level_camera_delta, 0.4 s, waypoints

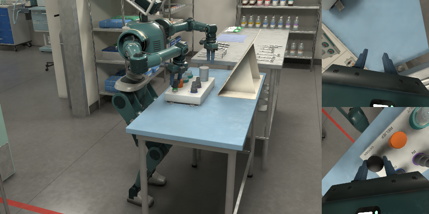R 63 618 1839, -16 97 20, 79 0 61, 42. L 321 613 2278, 0 100 -1, -39 1 92, 43. Base. Camera 728, -1 38 92, 100 3 0

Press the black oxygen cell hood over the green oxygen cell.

R500510500499500500490 B499500500
